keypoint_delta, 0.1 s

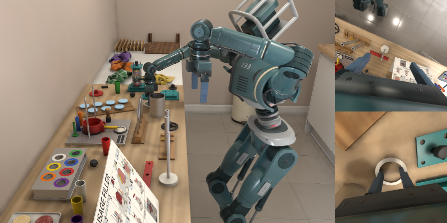R -96 812 1805, 0 100 0, 5 0 100, 43. L 108 437 1061, 0 100 0, 17 0 -99, 110. Base. Camera 826, 0 43 90, 100 -1 0

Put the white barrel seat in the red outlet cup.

R500496500500500496500500505 L500500500 B500500500
